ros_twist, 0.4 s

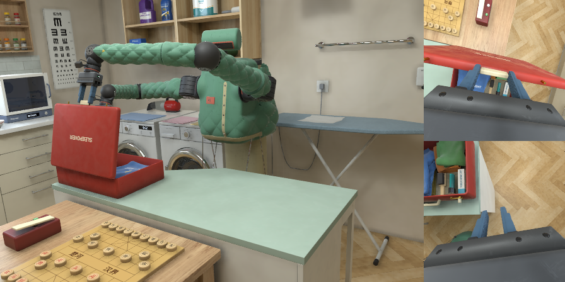R 545 -544 997, 49 9 -86, 18 -98 0, 27. L 848 -215 1195, 39 0 -92, 1 -100 0, 60. Base. Camera 1809 1148 1375, -78 -57 -24, -58 81 -5

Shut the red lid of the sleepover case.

right_twist: {linear: {x: 0.000, y: 0.000, z: 0.000}, angular: {x: 0.00, y: 0.00, z: 0.00}}
right_gripper: {position: 0.027}
left_twist: {linear: {x: -0.140, y: -0.001, z: -0.046}, angular: {x: -0.01, y: -0.38, z: -0.01}}
left_gripper: {position: 0.055}
cmd_vel: {linear: {x: 0.000, y: 0.000}, angular: {z: 0.000}}
